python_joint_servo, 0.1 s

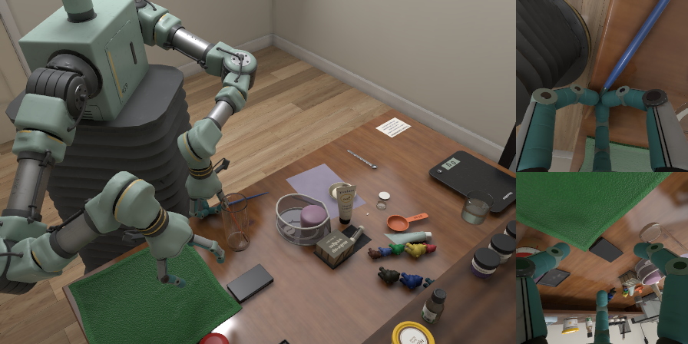R joints -7 60 25 127 115 -119 6, 365 -424 136, 34 18 -92, 46 83 33, 92, tips 0 -54 146, 47 27 146, -47 27 147. L joints 73 -13 -104 92 -136 96 80, 314 -167 4, -1 0 -100, 100 0 -1, 3, tips 0 9 132, 11 -7 132, -6 -3 132. Torso joints 318. Camera 599 -945 862, -13 74 -66, 99 14 -4
right.servo_j([-0.129, 1.045, 0.429, 2.221, 2.012, -2.085, 0.108])
right.gripper.move(0.092)
right.move_thumb(0.000, -0.054, 0.146)
right.move_index(0.047, 0.027, 0.146)
right.move_middle(-0.047, 0.027, 0.147)
left.servo_j([1.283, -0.234, -1.821, 1.603, -2.368, 1.680, 1.390])
left.gripper.move(0.003)
left.move_thumb(0.000, 0.009, 0.132)
left.move_index(0.011, -0.007, 0.132)
left.move_middle(-0.006, -0.003, 0.132)
torso.move(0.318)

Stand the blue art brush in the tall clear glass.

right.gripper.move(0.093)
right.move_index(0.046, 0.027, 0.147)
left.servo_j([1.322, -0.230, -1.794, 1.635, -2.345, 1.707, 1.392])
left.gripper.move(0.000)
left.move_thumb(0.000, 0.005, 0.130)
left.move_index(0.005, -0.004, 0.129)
left.move_middle(-0.003, -0.002, 0.129)
